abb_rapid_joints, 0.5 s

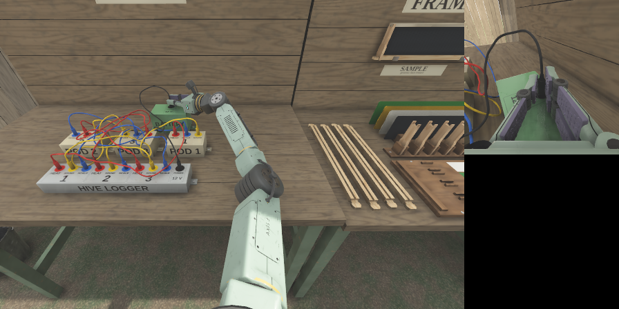R joints 16 76 -56 46 116 -44 119, 1037 249 125, 49 85 -18, 87 -50 1, 11. Torso joints 613. Base. Head 0 40. Camera 241 0 502, 76 0 -64, 0 -100 0
MoveAbsJ [15.5,75.7,-56.3,45.8,116.4,-43.8,119.4], vmax, fine, tool0;
g_MoveTo 10.8;
Set_torso [612.6];
Set_base [0.0,0.0,0.0];
Set_head [0.0,40.1];

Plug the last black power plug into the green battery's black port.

MoveAbsJ [15.3,75.8,-56.0,45.3,116.6,-44.1,119.3], vmax, fine, tool0;
g_MoveTo 25.4;
